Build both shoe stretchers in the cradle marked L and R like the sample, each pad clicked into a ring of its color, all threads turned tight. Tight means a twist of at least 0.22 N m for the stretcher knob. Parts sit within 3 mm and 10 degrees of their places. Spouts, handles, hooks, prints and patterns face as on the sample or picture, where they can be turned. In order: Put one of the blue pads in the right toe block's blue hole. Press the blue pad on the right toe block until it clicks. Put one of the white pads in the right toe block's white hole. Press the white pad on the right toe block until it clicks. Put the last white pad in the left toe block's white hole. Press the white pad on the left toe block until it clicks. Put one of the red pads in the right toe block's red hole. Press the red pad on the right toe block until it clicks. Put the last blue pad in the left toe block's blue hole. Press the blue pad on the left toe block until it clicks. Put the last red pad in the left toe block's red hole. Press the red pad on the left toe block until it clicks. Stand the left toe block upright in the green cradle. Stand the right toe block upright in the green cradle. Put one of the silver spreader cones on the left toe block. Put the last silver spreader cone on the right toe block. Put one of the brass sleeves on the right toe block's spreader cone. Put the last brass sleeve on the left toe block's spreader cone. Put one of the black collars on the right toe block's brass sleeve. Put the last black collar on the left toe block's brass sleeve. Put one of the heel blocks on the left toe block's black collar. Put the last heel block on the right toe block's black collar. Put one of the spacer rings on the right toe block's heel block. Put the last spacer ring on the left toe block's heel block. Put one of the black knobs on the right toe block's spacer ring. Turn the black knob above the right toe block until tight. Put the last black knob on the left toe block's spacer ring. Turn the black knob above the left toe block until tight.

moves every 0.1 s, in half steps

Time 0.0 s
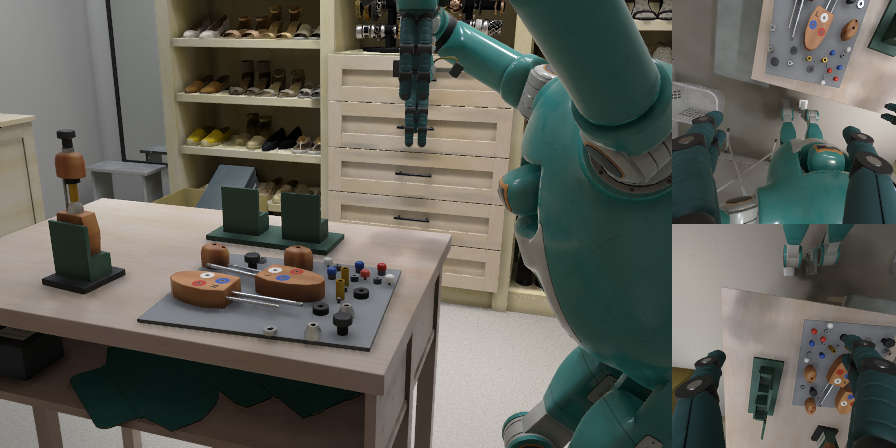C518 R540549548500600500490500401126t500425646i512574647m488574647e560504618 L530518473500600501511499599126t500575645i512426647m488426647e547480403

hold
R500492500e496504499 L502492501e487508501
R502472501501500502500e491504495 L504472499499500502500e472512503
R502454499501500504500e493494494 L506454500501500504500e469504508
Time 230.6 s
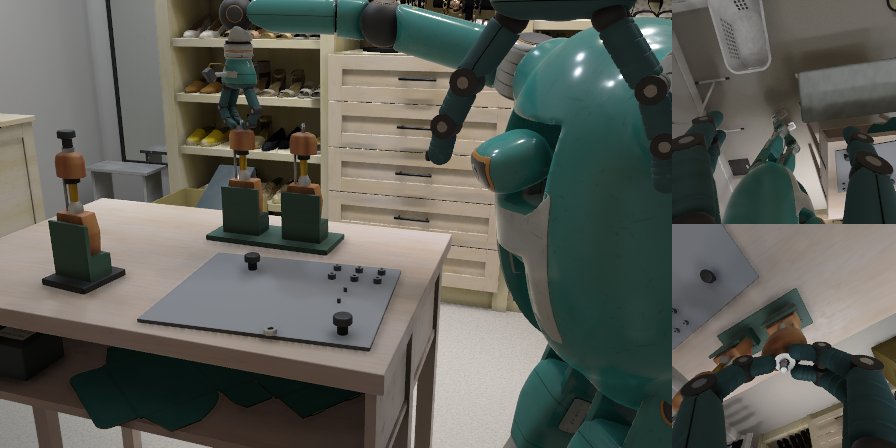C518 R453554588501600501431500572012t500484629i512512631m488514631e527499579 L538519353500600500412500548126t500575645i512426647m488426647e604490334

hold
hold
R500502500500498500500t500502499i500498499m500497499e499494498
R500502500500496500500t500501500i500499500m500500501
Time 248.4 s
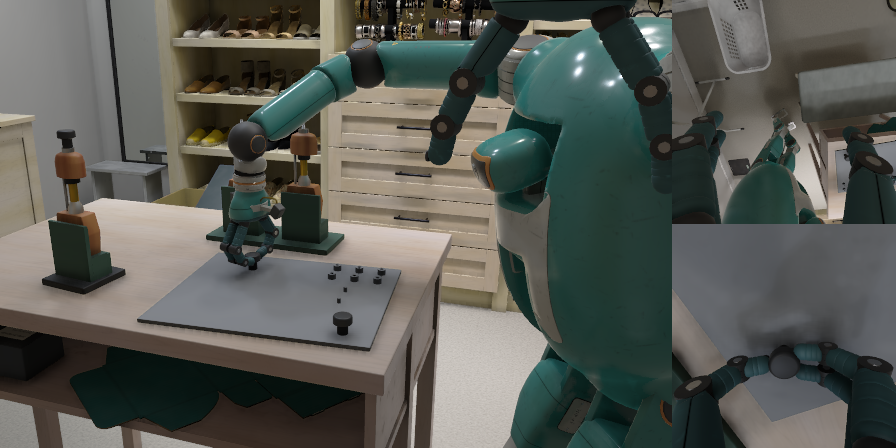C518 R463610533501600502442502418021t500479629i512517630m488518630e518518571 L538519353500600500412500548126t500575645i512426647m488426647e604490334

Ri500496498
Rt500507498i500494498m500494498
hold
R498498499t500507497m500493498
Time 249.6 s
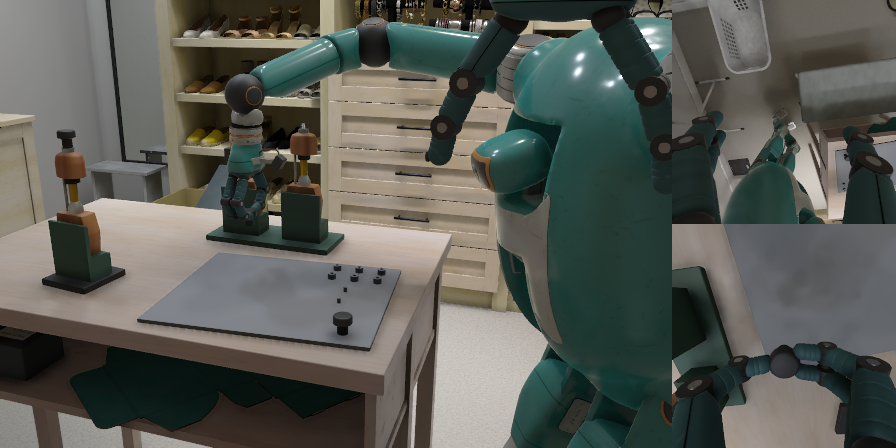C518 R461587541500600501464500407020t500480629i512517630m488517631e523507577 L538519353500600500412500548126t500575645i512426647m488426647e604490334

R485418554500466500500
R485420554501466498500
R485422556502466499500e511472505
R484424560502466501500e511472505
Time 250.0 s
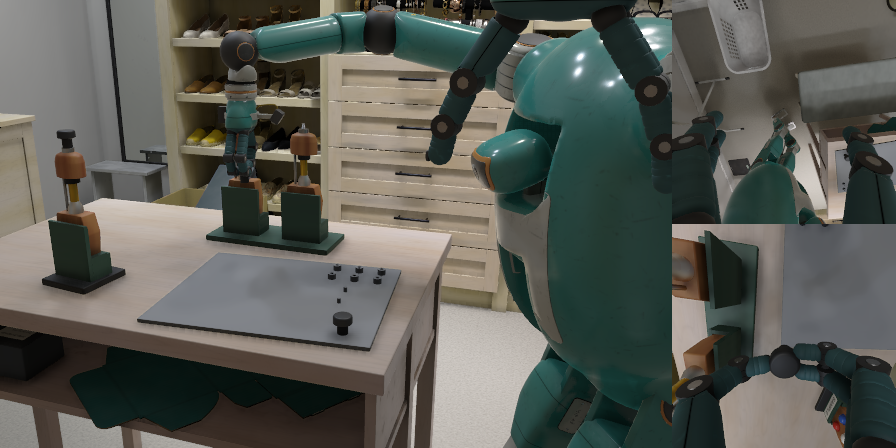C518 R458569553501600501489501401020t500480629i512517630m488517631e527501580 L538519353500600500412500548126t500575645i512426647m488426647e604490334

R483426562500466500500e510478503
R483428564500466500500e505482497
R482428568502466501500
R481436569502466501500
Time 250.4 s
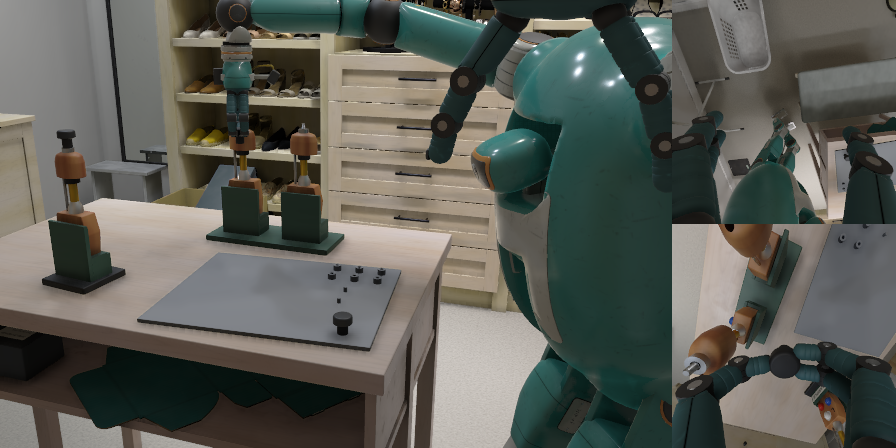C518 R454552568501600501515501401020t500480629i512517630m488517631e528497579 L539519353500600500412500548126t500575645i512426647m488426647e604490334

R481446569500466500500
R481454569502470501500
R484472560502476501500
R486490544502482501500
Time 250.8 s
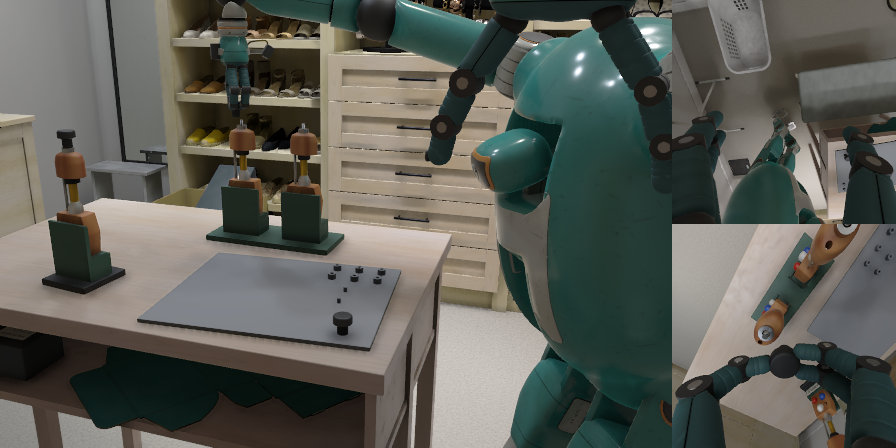C518 R451543582501600500536500407020t500480629i512517630m488517631e524496574 L538519353500600500412500548126t500575645i512426647m488426647e604490334

R491500526502490501500
R496502514
R498500506500498500500
R499500502
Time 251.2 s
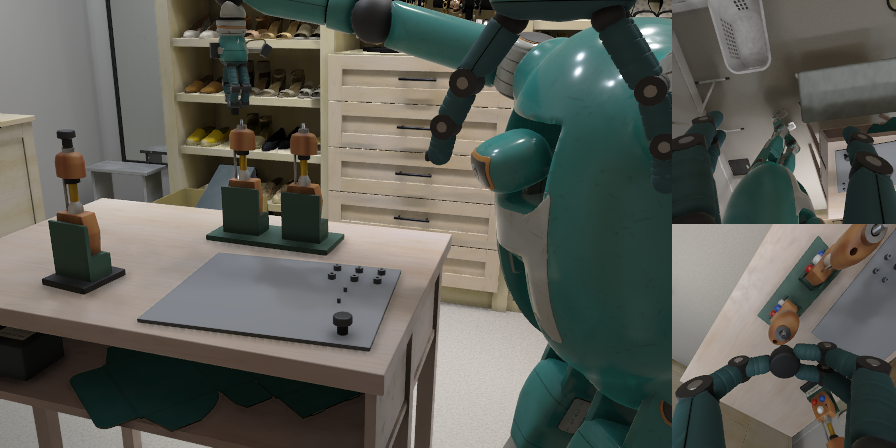C518 R450543586501600500540500409020t500480629i512517630m488517631e521497571 L538519353500600500412500548126t500575645i512426647m488426647e604490334

hold
hold
hold
R501500502
R503500503502500501500
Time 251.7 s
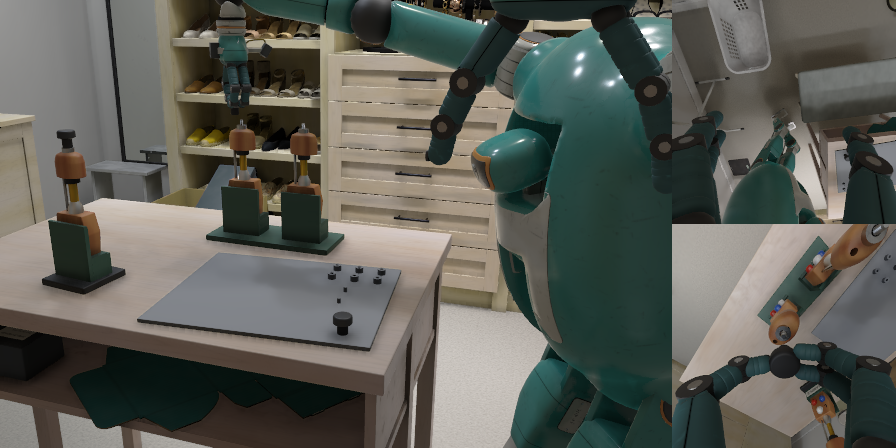C518 R450543586501600501541500409020t500480629i512517630m488517631e522497572 L538519353500600500412500548126t500575645i512426647m488426647e604490334

R506500502
R510500503
R509502505
R509504505
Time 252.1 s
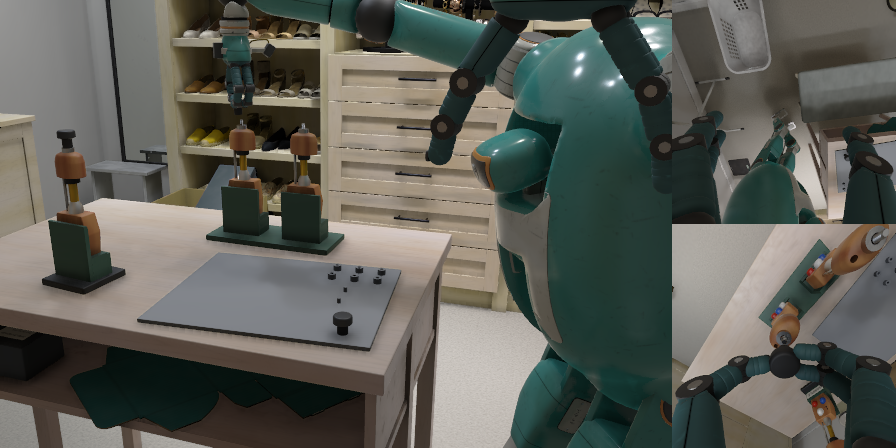C518 R452543587501600502541501409020t500480629i512517630m488517631e524496575 L538519353500600500412500548126t500575645i512426647m488426647e604490334

R508506502
R506508502
R502510501
R500510500
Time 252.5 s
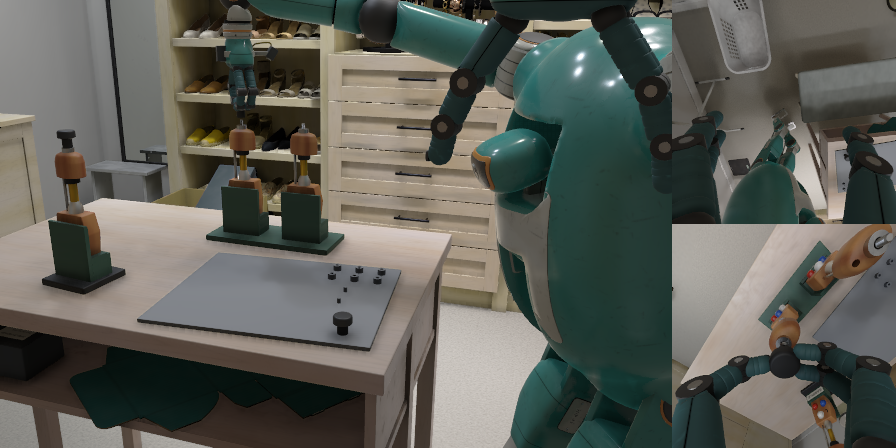C518 R453545588501600502541501409020t500480629i512517630m488517631e526497577 L538519353500600500412500548126t500575645i512426647m488426647e604490334

R500510500
R500510500
R500510500
R500508500
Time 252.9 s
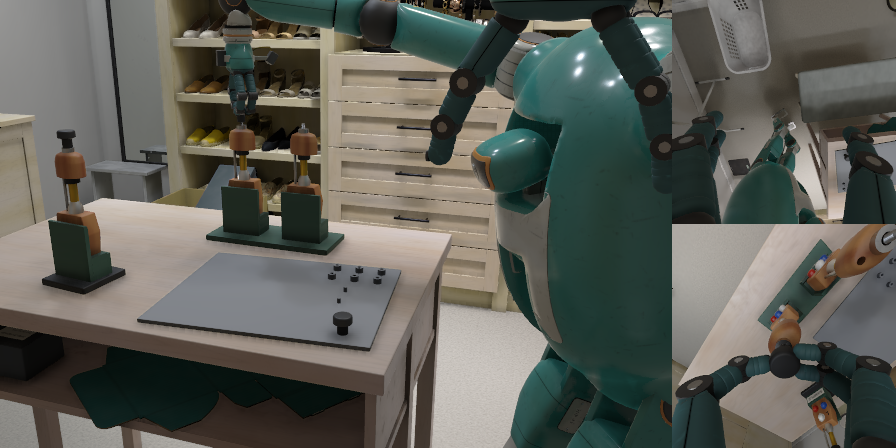C518 R453547587501600502541501409020t500480629i512517630m488517631e526498578 L538519353500600500412500548126t500575645i512426647m488426647e604490334

R500506500
hold
hold
R499502502500544500500e501492498
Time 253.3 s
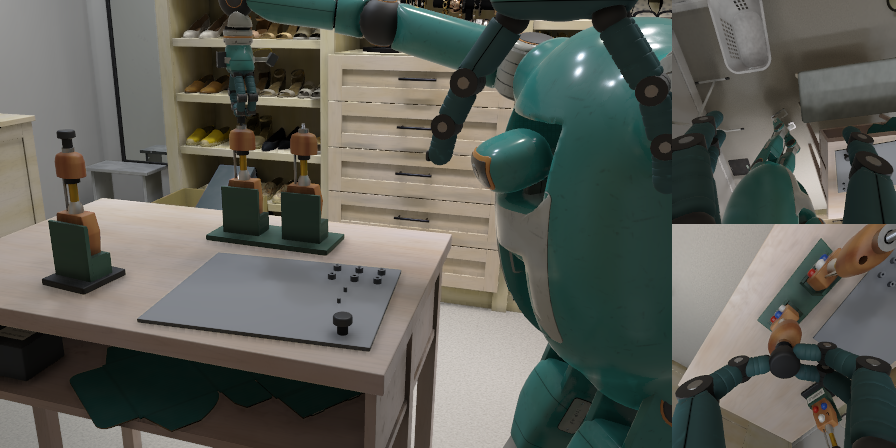C518 R453547587501600501541501409020t500480629i512517630m488517630e526498578 L539519353500600500412500548126t500575645i512426647m488426647e604490334

R499502502500590500500
R500502500500606500500
R500502500500608500500
R500502500500608500500
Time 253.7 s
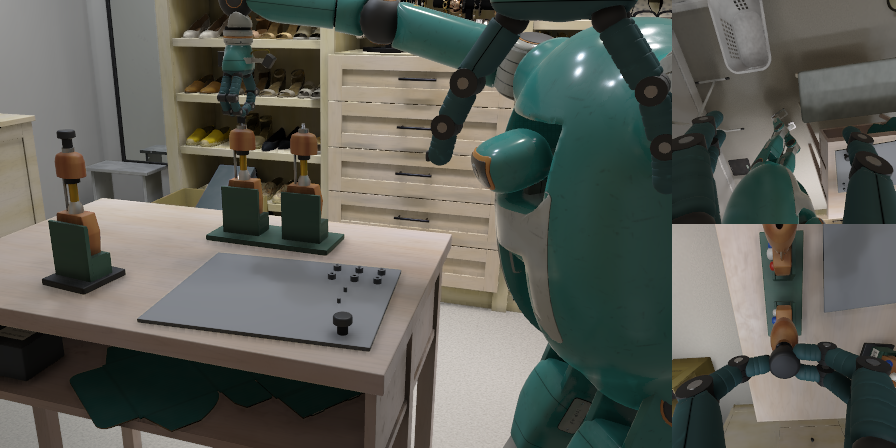C518 R453547588501600502459502409020t500480629i512517630m488517630e526497578 L538519353500600500412500548126t500575645i512426647m488426647e604490334

R498502499500608500500e501494498
R498502499500608500500
R500502500500608500500
R500502500498606501500
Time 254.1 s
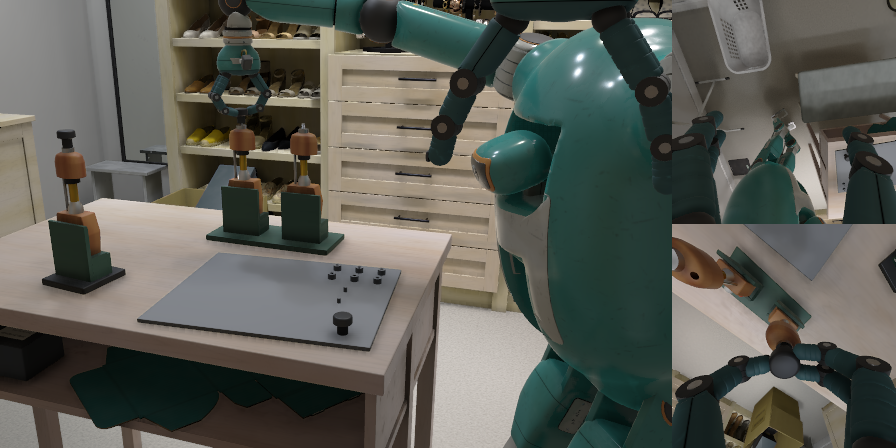C518 R453547588501600502405502468020t500480629i512517630m488517630e526497577 L538519353500600500412500548126t500575645i512426647m488426647e604491334

R500502500499606502500e502492501
R500502500500608500500
R498502499500608500500
R498502499498608499500
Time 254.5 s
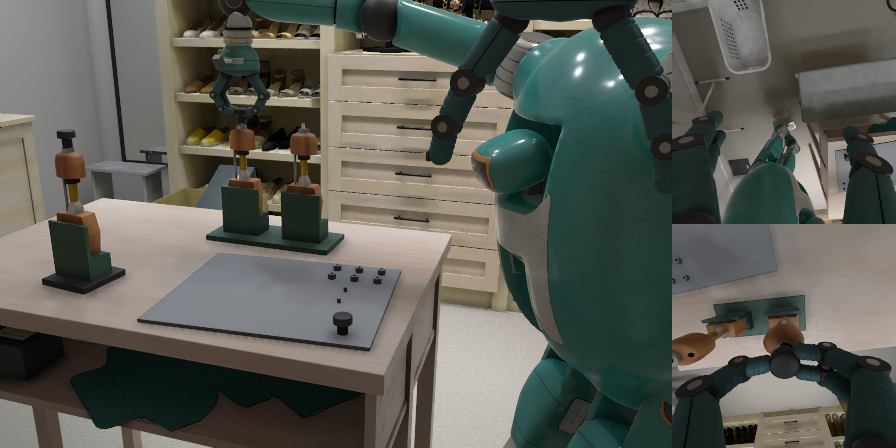C518 R453547587501600502412500547020t500480629i512517630m488517630e526496577 L539519353500600500412500548126t500575645i512426647m488426647e604490334

R500502500498606499500
R500502500500606500500i500492496m500491496e502494499
R499502502500608500500
R499502502500608500500
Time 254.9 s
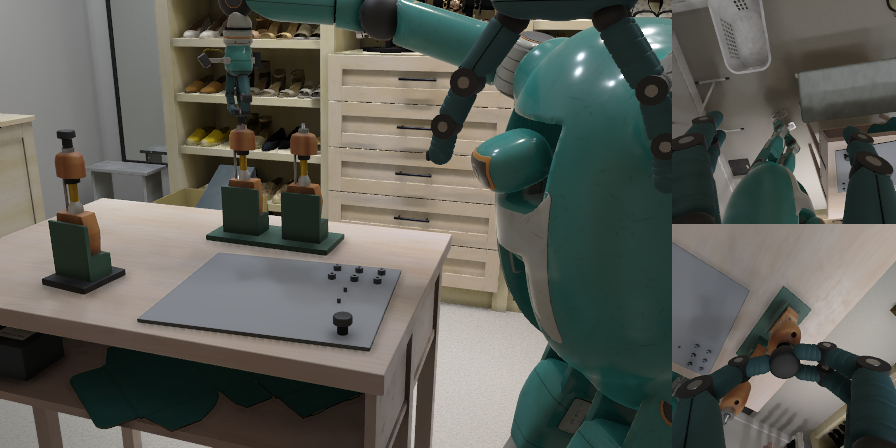C518 R453548588501600501473499596020t500480629i512517630m488517630e526495577 L539519353500600500412500548126t500575645i512426647m488426647e604490334

R500502500500608500500
R500502500500608500500e502492499
R499502502500608500500
R499502502500606500500
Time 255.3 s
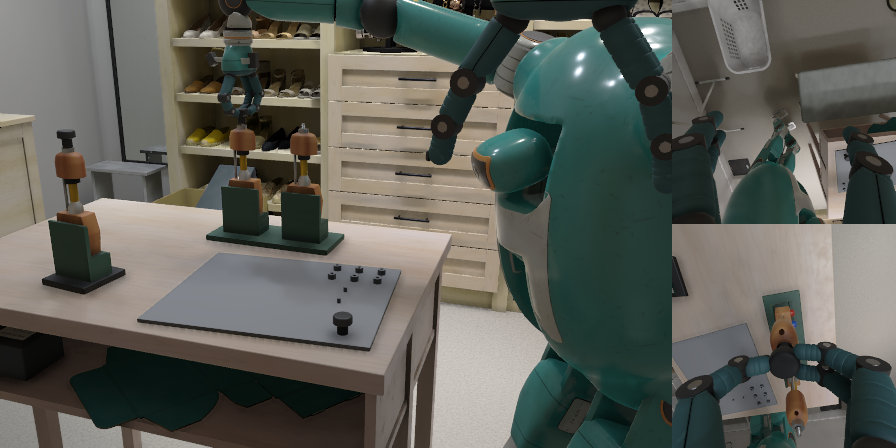C518 R453548588501600501543498590020t500480629i512517630m488517630e526494576 L539519353500600500412500548126t500575645i512426647m488426647e604490334

R500502500500606500500
R500502500500608500500
R500502500500600500500e501492498
R500502500500562500500
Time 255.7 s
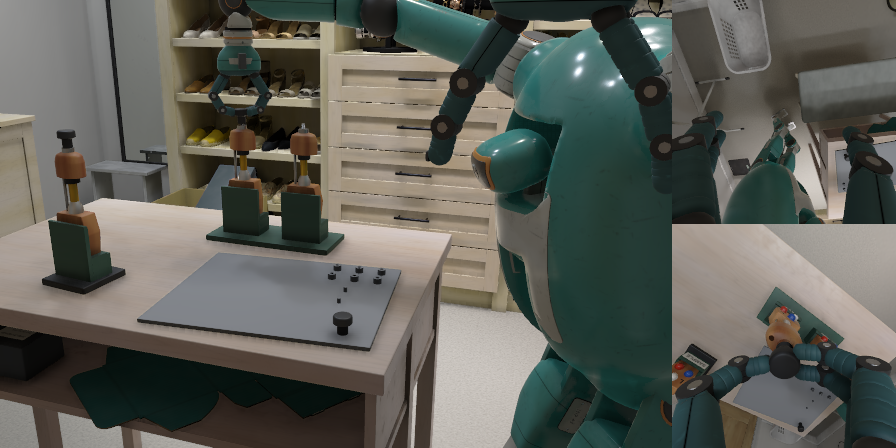C518 R453548588501600501594499533020t500480629i512517630m488517630e526494576 L538519353500600500412500548126t500575645i512426647m488426647e604490334

R498502499500522500500
hold
hold
R500502500500496500500t500506497i500494497m500493497
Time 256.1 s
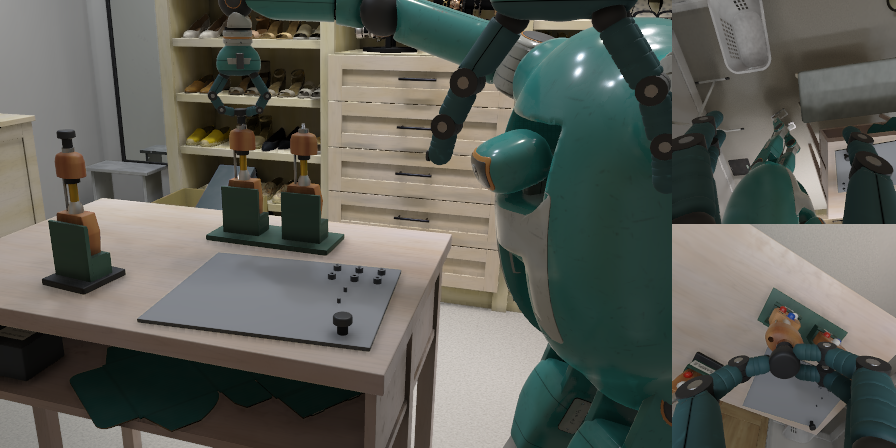C518 R453548587501600501597499523020t500480629i512517630m488517630e526493576 L539519353500600500412500548126t500575645i512426647m488426647e604490334

Rt500502499i500498499m500498499
R500502500500496500500t500499500i500501500m500501500
R499502502500490500500t500498500i500502500m500502500
R499502502500456500500t500497500i500503500m500503500
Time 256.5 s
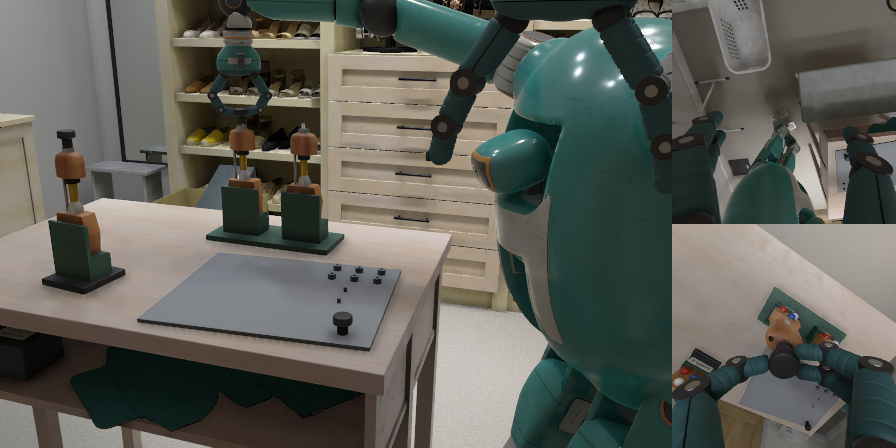C518 R453548588501600501595499531024t500478629i512518630m488519630e526493576 L539519353500600500412500548126t500575645i512426647m488426647e604490334

R500502500502416501500t500496500i500504500m500504500
R500500500502398501500t500495500i500506500m500506500
R500498500500394500500t500498500m500504500
R500500500500392500500e498500499
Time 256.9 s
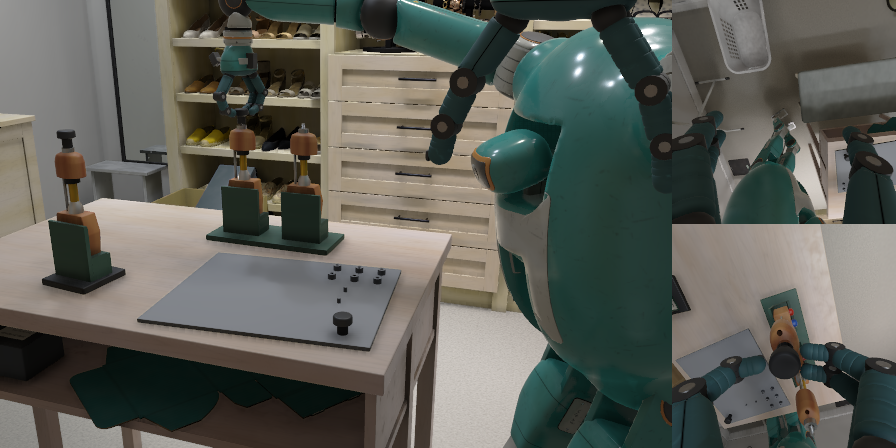C518 R453548588501600501547499588033t500473629i512524630m488524630e526495577 L538519353500600500412500548126t500575645i512426647m488426647e604490334

R500502500500392500500
R500500500500392500500
R500500500500392500500
R500500500502392501500e500498500
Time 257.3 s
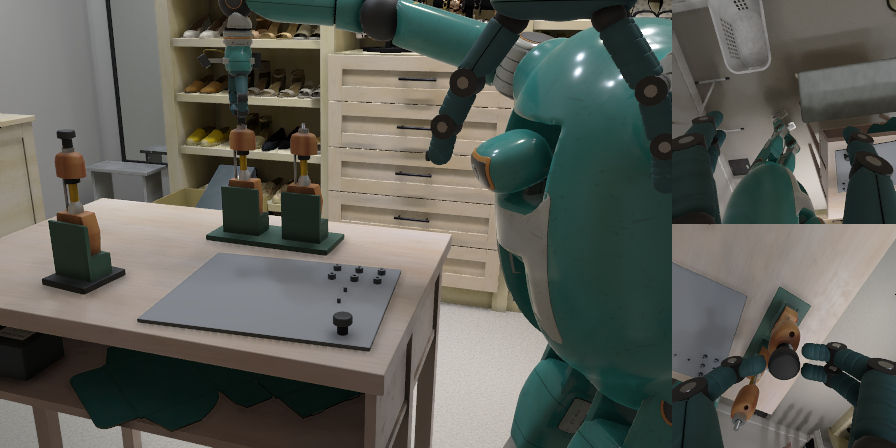C518 R453548587501600501467499594033t500474629i512525630m488524630e526496577 L538519353500600500412500548126t500575645i512426647m488426647e604490334

R500500500502392501500
R500498500500392500500
R500502500501392498500
R500502500500392500500
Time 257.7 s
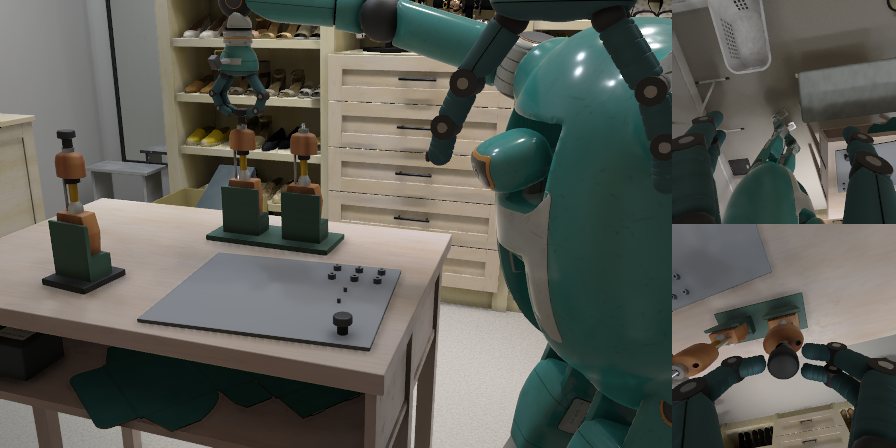C518 R453548587501600501408500540033t500474629i512525630m488524630e526496577 L538519353500600500412500548126t500575645i512426647m488426647e604490334

R500500500500392500500e501498502
R501500502500392500500
R500500500500392500500
R500498500500392500500
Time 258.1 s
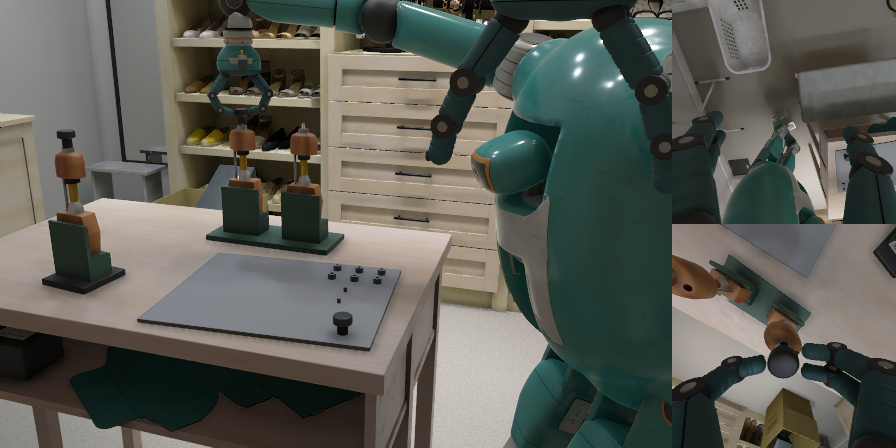C518 R453548588501600501405501470033t500474629i512525630m488524630e526497578 L538519353500600500412500548126t500575645i512426647m488426647e604491334

R500500500502392501500e498500499
R499500498502392501500
R501500498500392500500
R500504500501392498500
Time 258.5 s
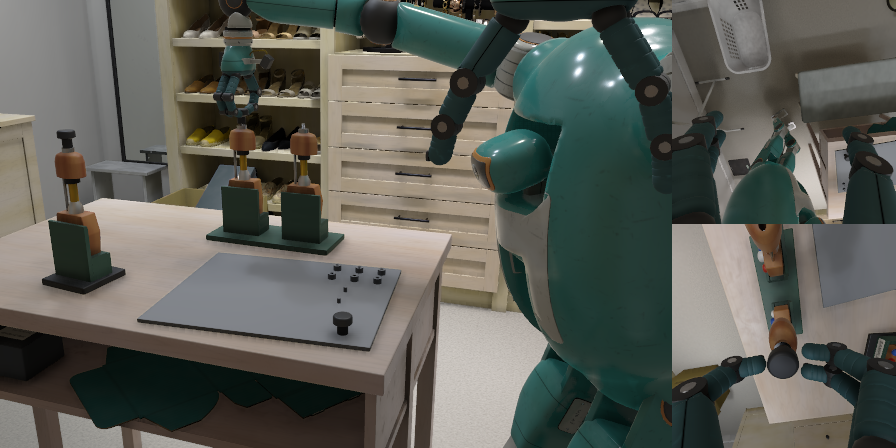C518 R453548588501600501467502406033t500474629i512525630m488524630e526497578 L538519353500600500412500548126t500575645i512426647m488426647e604490334

R499500502500394500500e499498498
R500500500500392500500
R500498500502392501500
R500502500502392501500
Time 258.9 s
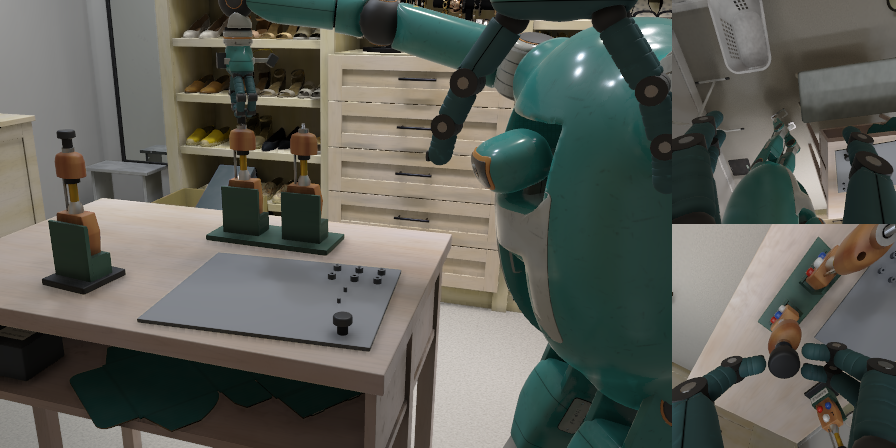C518 R453548587501600502546501411033t500474629i512525630m488524630e526498578 L539519353500600500412500548126t500575645i512426647m488426647e604490334

R500500500500392500500
R500500500500392500500e500498500
R500500500500400500500
R500500500500438500500
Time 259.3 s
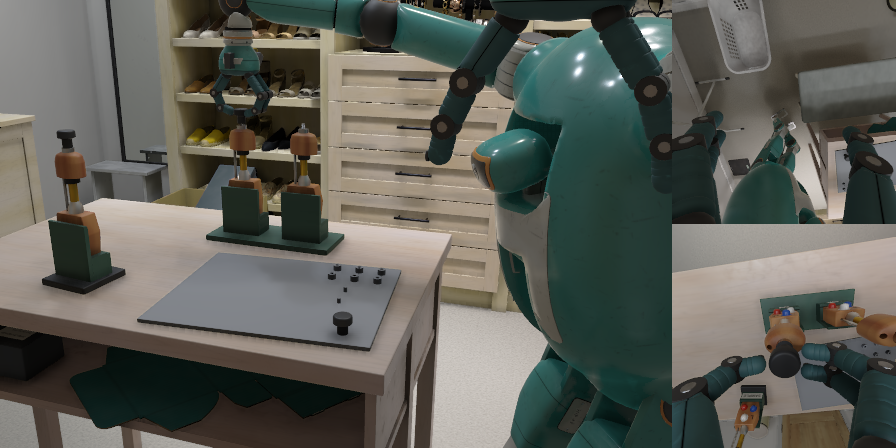C518 R453548588501600501592500462033t500474629i512525630m488524630e526498578 L538519353500600500412500548126t500575645i512426647m488426647e604490334

hold
R500500500
R500500500500500500500
hold
R500500500t500506500i500496500m500496500
R500500500500502500500m500495500
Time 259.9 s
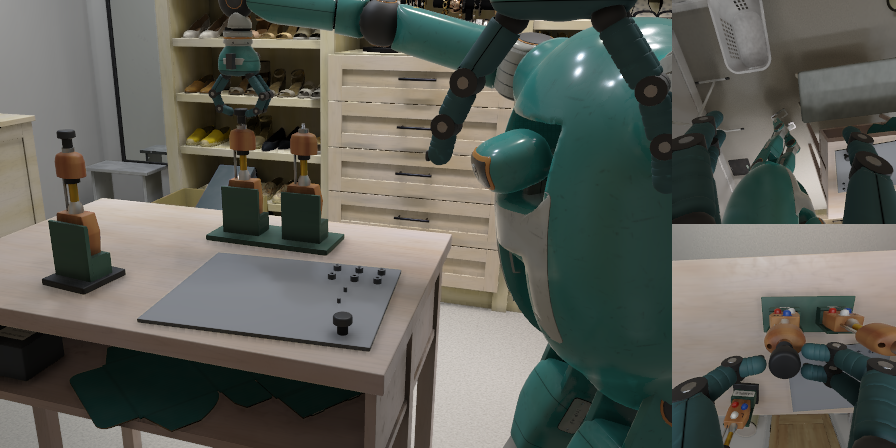C518 R453548588501600501596500471032t500475629i512524630m488524630e526498578 L538519353500600500412500548126t500575645i512426647m488426647e604490334

R501500502500504500500i500496500
Rt500503500i500496500m500495500
R500500500500508500500t500497500i500496500m500500501
R500500500500544500500i500495500m500501500
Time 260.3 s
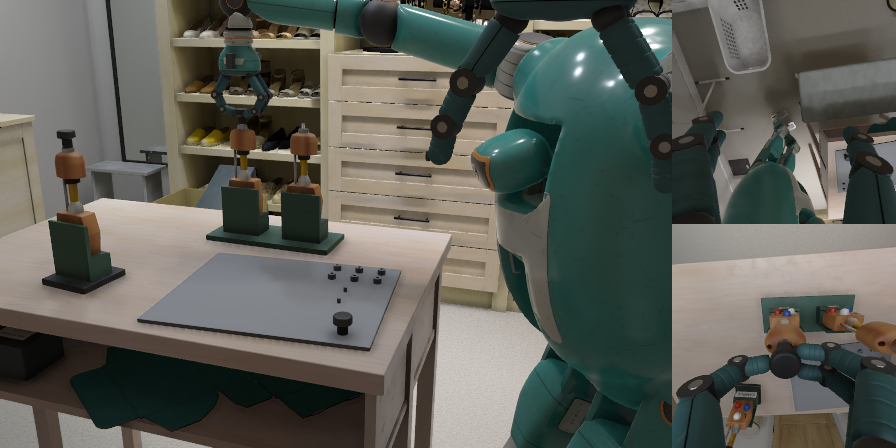C518 R453548588501600501594500467024t500479630i512520630m488520631e526498578 L538519353500600500412500548126t500575645i512426647m488426647e604490334

R500500500500582500500t500503498i500498499m500497498
R500500500500602500500t500509496i500495497m500492496
R500500500500606500500t500513494i500493496m500489495e501492498
R501500498500608500500
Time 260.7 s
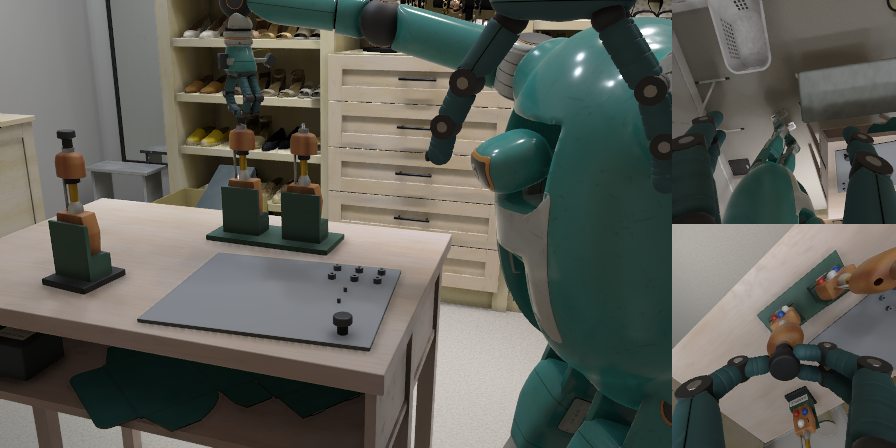C518 R453548588501600502551501414021t500480628i512517629m488519630e526498578 L538519353500600500412500548126t500575645i512426647m488426647e604490334

R500500500500608500500t500511495i500492497m500489496
R498500499498608499500t500511495
R498500499498608499500i500492497m500488496
R500500500500608500500e502492499
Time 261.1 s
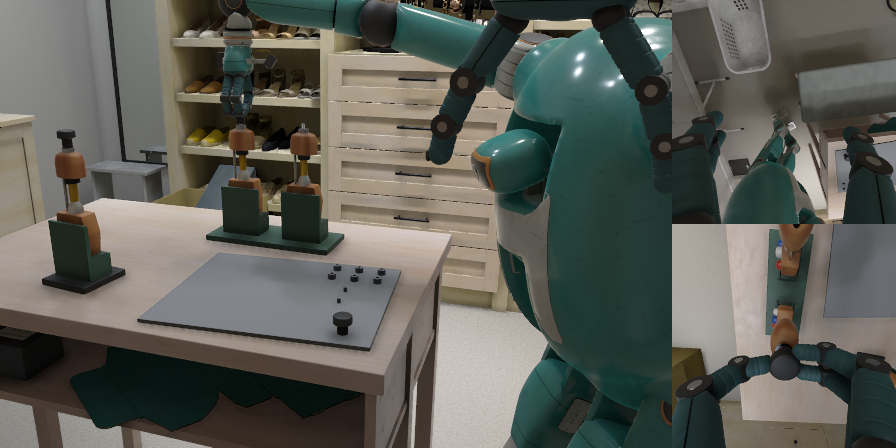C518 R453548588501600501471501404020t500480629i512516629m488518630e526498578 L538519353500600500412500548126t500575645i512426647m488426647e604490334

R500500500500608500500
R500500500500608500500
R502500501500608500500
R502500501500608500500m500490495
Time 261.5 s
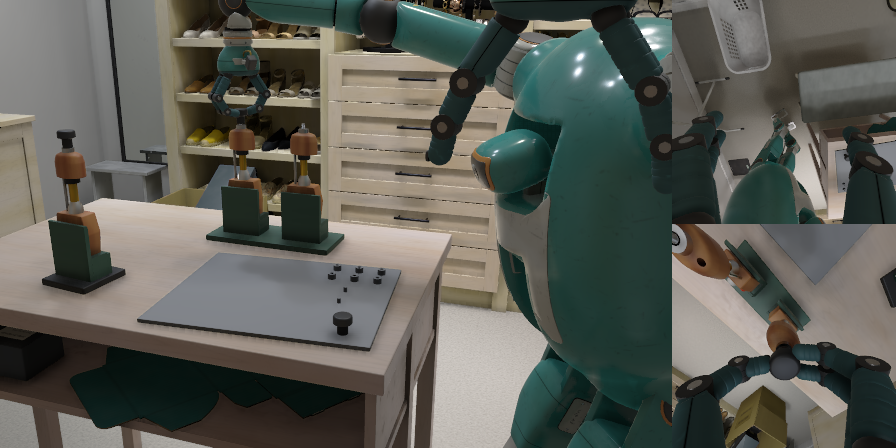C518 R453548588501600502410502456020t500480629i512516630m488518631e526497578 L538519353500600500412500548126t500575645i512426647m488426647e604490334

R500500500500608500500t500510495i500493497e501490496
R500500500500608500500
R500500500500608500500
R499502502499608502500
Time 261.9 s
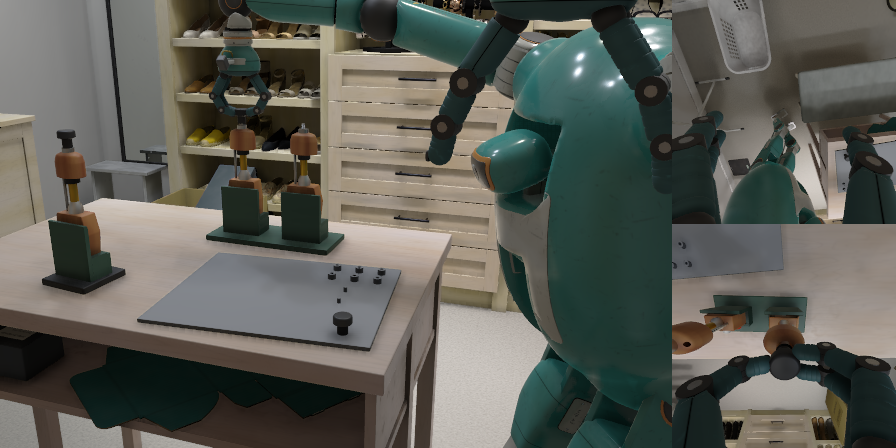C518 R453548588501600502407501536020t500480629i512516630m488518630e526496577 L538519353500600500412500548126t500575645i512426647m488426647e604490334

R499502502499608502500i500494497m500490496
R500500500498610499500t500509496
R500500500498608499500e499494496
R500502500500608500500
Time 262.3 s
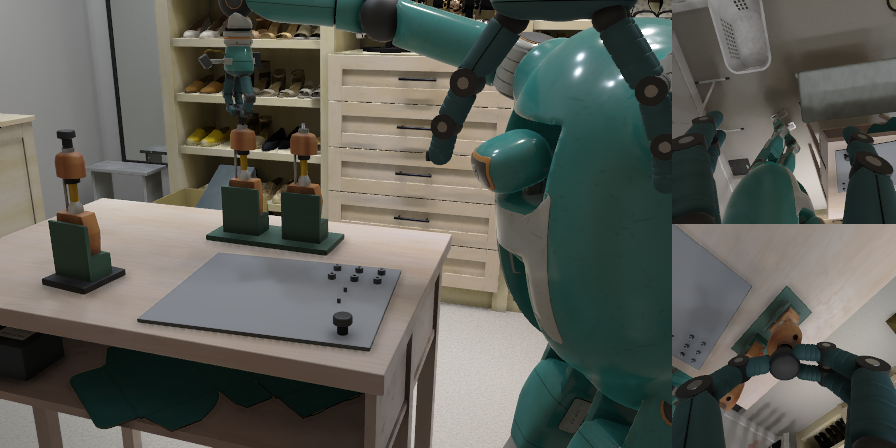C518 R453548588501600501463499593020t500480629i512516630m488518631e526495577 L538519353500600500412500548126t500575645i512426647m488426647e604490334

R500502500500608500500
R500502500500608500500
R500500500500608500500e501492498
R500500500500608500500
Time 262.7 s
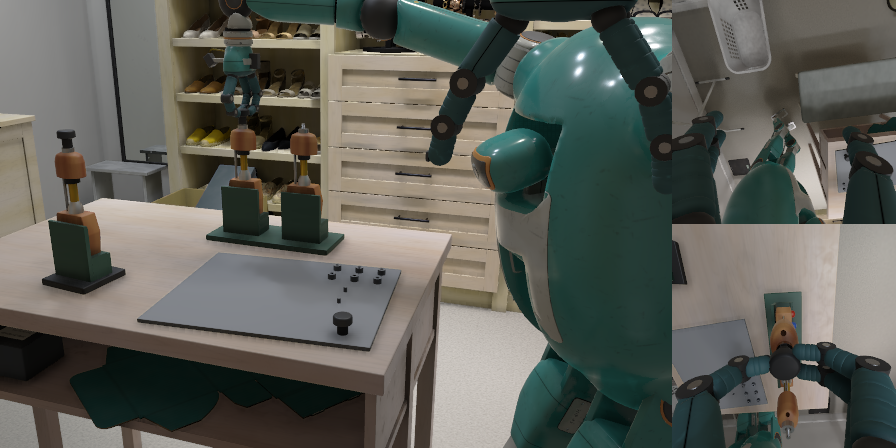C518 R453548588501600501543498590020t500480629i512516630m488518631e526495577 L538519353500600500412500548126t500575645i512426647m488426647e604490334

R500502500500608500500
R500502500500608500500
R500500500500600500500
R500500500500562500500
